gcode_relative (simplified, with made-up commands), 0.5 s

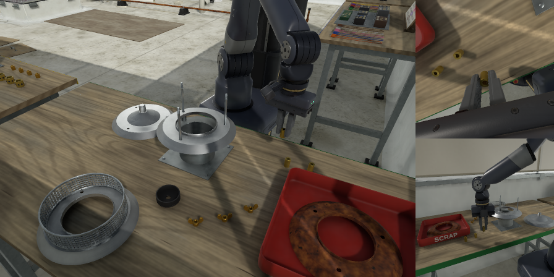R 281 303 80, 0 0 -100, -4 -100 0, 14. Base. Camera 891 510 507, -64 -49 -60, -61 79 0

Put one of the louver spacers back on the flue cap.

G91 G1 X64.8 Y-52.4 Z102.0 A0.0 B0.0 C0.0 S10.2
